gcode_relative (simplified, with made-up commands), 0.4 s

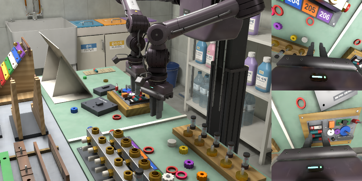R 441 71 88, 0 0 -100, 0 -100 0, 32. L 486 351 107, 0 0 -100, 32 -95 0, 18. Base. Camera 982 1291 613, -38 -85 -37, -91 41 0

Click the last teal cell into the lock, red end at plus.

T1 G91 G1 X0.4 Y-75.7 Z14.6 A-0.1 B-0.1 C-23.8 S61.0
T2 G91 G1 X-0.4 Y0.0 Z0.3
